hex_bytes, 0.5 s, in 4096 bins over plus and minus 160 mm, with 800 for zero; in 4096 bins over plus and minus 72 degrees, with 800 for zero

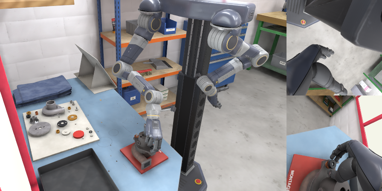R 68 765 831, -19 98 -4, 23 0 -97, 26, tips 14 26 124, 24 67 125, 6 67 125, -10 40 61, -22 39 57. L 489 679 1193, 89 14 42, 23 -96 -17, 96, tips 15 12 123, 21 -106 124, 4 -106 125, -13 -107 122, -28 -104 102. Base. Camera 869, 2 50 86, 100 -3 0

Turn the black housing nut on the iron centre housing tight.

80380580084F802987DE98178B57D67FA7B67F48007B07ED80180A82C807803816800800800800800800000800800800800800800800800800800800800800800800800800800
